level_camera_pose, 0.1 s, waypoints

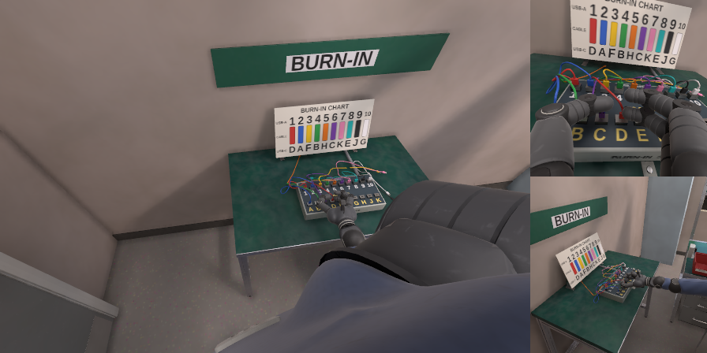R 287 858 612, -6 30 95, 99 -8 9, 14, tips 0 -19 159, 15 17 160, -15 17 159. Base. Head -35 50. Camera 954, 0 77 64, 100 0 0
R572714403494530595599492509014t500500500i500500500m500500500 B500500500 E500500

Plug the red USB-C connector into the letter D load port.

R572716403494530595599492509014i500501500m500501501 B500501500 E501500
